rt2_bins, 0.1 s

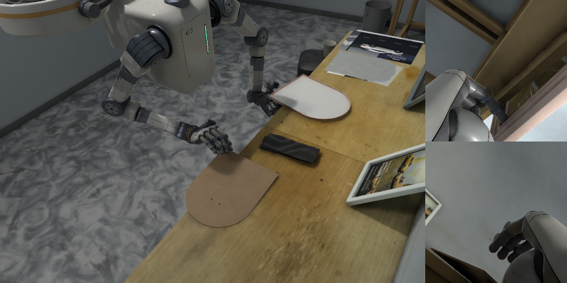R 319 -175 846, 91 -28 -30, 32 3 95, 39, tips 15 14 124, 20 69 125, 4 67 125, -13 69 122, -28 69 109. L 304 206 807, 39 -45 80, -83 20 52, 59, tips 21 30 115, 22 -49 122, 5 -40 64, -10 -37 59, -21 -38 54. Camera 766 -734 1566, -49 55 -68, 80 59 -9

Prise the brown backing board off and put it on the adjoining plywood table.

0 128 128 125 130 131 128 143 128 128 128 128 128 128 128 128 128 128 128 128 128 128 128 128 128 128 128 128 128 98 128 128 128 128 128 128 128 128 128 128 128 128 128 128 128
